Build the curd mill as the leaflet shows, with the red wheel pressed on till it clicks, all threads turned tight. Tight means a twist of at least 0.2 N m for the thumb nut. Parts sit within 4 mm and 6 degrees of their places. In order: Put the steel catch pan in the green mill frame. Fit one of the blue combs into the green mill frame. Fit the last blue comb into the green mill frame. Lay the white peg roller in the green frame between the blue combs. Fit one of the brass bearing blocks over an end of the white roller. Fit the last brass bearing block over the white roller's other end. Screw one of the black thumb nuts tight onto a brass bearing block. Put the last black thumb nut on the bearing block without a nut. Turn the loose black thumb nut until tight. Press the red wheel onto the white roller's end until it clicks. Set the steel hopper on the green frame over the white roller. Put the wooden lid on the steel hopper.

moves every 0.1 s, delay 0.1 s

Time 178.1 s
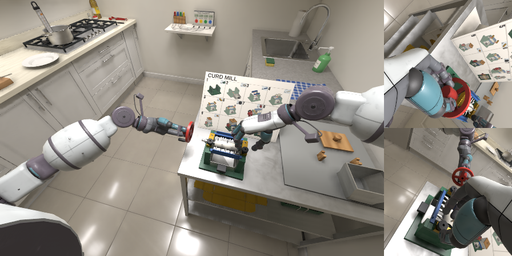C548 R551619334500600500405500531034t521531653i534585654m509585654e661541258 L492630357596500472486414452021t521462653i534419654m508420654e360612272

L522509493
L514501495
L505500498
hold
hold
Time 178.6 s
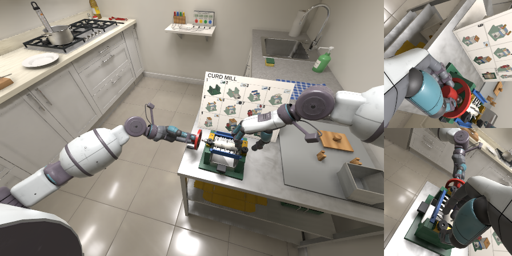C548 R551619334500600500405500531034t521531653i534585654m509585654e661541258 L499635355596500472486414452021t521462653i534419654m508420654e363615273

hold
hold
R501506500499499500500e499498503
R501512500
R500514500 Lt503470489
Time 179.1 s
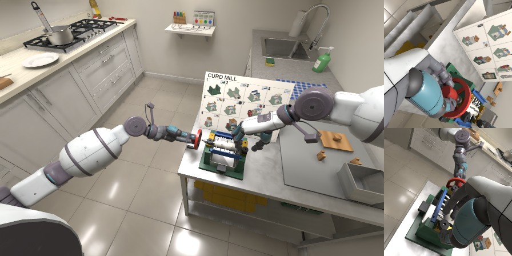C548 R551621334500600499405500530034t521531653i534585654m509585654e661541259 L499635355596500472486414452021t521462653i534419654m508420654e363615273

R500512500
R500507499
hold
hold
hold
